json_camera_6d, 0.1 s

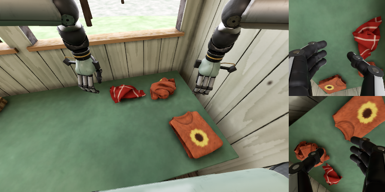R 266 -49 544, -1 66 75, -22 73 -65, 59, tips 0 -39 145, 23 38 146, 0 38 146, -23 38 146. L -230 -52 530, 0 66 75, 24 -73 64, 45, tips 0 32 145, 23 -30 146, 0 -31 146, -23 -31 146. Base. Head -7 49. Camera 633, 0 -66 -75
{"right": {"position": [0.266, -0.049, 0.544], "rotation": [0.975, 0.171, -0.143, -0.222, 0.730, -0.646], "gripper": 0.059, "thumb": [0.000, -0.039, 0.145], "index": [0.023, 0.038, 0.146], "middle": [0.000, 0.038, 0.146], "ring": [-0.023, 0.038, 0.146]}, "left": {"position": [-0.230, -0.052, 0.530], "rotation": [-0.972, -0.177, 0.155, 0.235, -0.730, 0.641], "gripper": 0.045, "thumb": [0.000, 0.032, 0.145], "index": [0.023, -0.030, 0.146], "middle": [0.000, -0.031, 0.146], "ring": [-0.023, -0.031, 0.146]}, "base": [0.000, 0.000, 0.000], "head": [-0.120, 0.852]}

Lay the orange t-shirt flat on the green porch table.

{"right": {"position": [0.255, -0.065, 0.568], "rotation": [0.979, 0.157, -0.130, -0.204, 0.733, -0.649], "gripper": 0.081, "thumb": [0.000, -0.052, 0.145], "index": [0.023, 0.050, 0.146], "middle": [0.000, 0.050, 0.146], "ring": [-0.023, 0.050, 0.146]}, "left": {"position": [-0.230, -0.052, 0.530], "rotation": [-0.972, -0.178, 0.154, 0.235, -0.730, 0.642], "gripper": 0.045, "thumb": [0.000, 0.032, 0.144], "index": [0.023, -0.030, 0.146], "middle": [0.000, -0.030, 0.146], "ring": [-0.023, -0.031, 0.146]}, "base": [0.000, 0.000, 0.000], "head": [-0.119, 0.852]}
